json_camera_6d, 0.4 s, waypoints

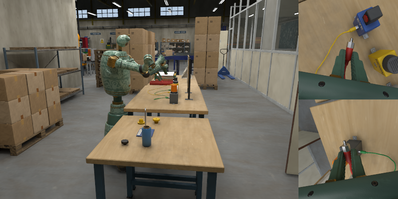R 101 -185 2029, 54 82 19, -84 51 18, 13. L 210 -329 2811, 31 81 50, 69 17 -70, 13. Base. Camera 1406, -1 -97 -23
{"right": {"position": [0.101, -0.185, 2.029], "rotation": [-0.055, 0.253, -0.966, -0.842, 0.509, 0.181], "gripper": 0.013}, "left": {"position": [0.210, -0.329, 2.811], "rotation": [0.651, -0.564, 0.509, 0.694, 0.170, -0.699], "gripper": 0.013}, "base": [0.000, 0.000, 0.000]}

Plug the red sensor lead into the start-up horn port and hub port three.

{"right": {"position": [0.077, -0.176, 1.988], "rotation": [-0.094, 0.248, -0.964, -0.840, 0.501, 0.210], "gripper": 0.000}, "left": {"position": [0.214, -0.318, 2.767], "rotation": [0.673, -0.554, 0.490, 0.669, 0.172, -0.723], "gripper": 0.000}, "base": [0.000, 0.023, 0.032]}
